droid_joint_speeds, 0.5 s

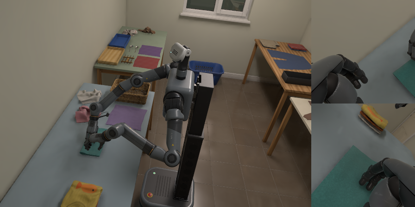R joints 84 -2 -148 34 30 41 79, 588 150 828, 1 0 -100, -2 100 0, 50, tips 17 13 123, 27 80 125, 6 80 125, -16 80 121. L joints -15 46 3 129 30 -61 24, 501 366 973, 18 -1 -98, -98 0 -18, 42, tips 17 -18 124, 26 -76 125, 6 -76 125, -15 -76 121. Torso joints 715. Base. Camera 62 1423 2098, 7 -82 -57, -98 -15 9

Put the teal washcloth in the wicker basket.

[-0.18, -0.08, -0.04, -0.31, -0.09, 0.11, 0.08, 0.48, 0.000, 0.002, 0.002, 0.000, 0.000, 0.000, 0.000, 0.000, 0.000, 0.000, 0.000, 0.000, 0.01, 0.00, 0.00, -0.01, 0.00, 0.00, 0.00, 0.57, 0.000, 0.000, 0.000, 0.000, 0.000, 0.000, 0.000, 0.000, 0.000, 0.000, 0.000, 0.000, 0.000, 0.000, 0.000, 0.000]
